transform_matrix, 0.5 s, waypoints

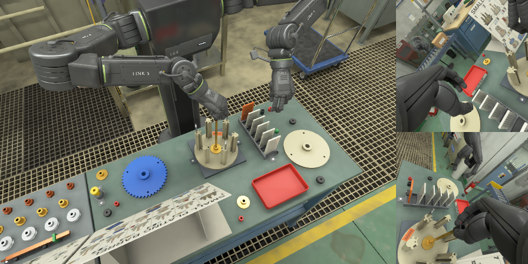R 427 -48 235, -1 0 -100, 68 74 0, 7, tips 12 29 104, 20 46 105, 5 50 105, -8 36 47, -18 35 43. L 482 133 242, 0 0 -100, -92 38 0, 29, tips 12 -18 105, 19 -60 105, 5 -60 105, -8 -34 55, -18 -32 50. Base. Camera 837 -281 824, -53 21 -82, 44 90 -6
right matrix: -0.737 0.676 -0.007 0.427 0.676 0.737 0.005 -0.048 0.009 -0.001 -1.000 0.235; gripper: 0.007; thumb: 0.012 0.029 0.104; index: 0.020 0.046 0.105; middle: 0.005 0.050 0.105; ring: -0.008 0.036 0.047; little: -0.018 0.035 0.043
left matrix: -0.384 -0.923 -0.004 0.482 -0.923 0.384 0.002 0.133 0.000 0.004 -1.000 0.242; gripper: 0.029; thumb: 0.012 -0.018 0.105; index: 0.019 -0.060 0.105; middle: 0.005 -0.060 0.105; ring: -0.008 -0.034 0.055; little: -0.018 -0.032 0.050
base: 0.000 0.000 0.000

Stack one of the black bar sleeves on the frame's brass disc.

right matrix: -0.737 0.676 -0.006 0.427 0.676 0.737 0.005 -0.047 0.008 -0.001 -1.000 0.213; gripper: 0.000; thumb: 0.011 0.038 0.101; index: 0.019 0.045 0.104; middle: 0.005 0.042 0.102; ring: -0.008 0.035 0.048
left matrix: -0.384 -0.923 -0.004 0.481 -0.923 0.384 0.001 0.133 0.000 0.004 -1.000 0.242; little: -0.017 -0.032 0.050
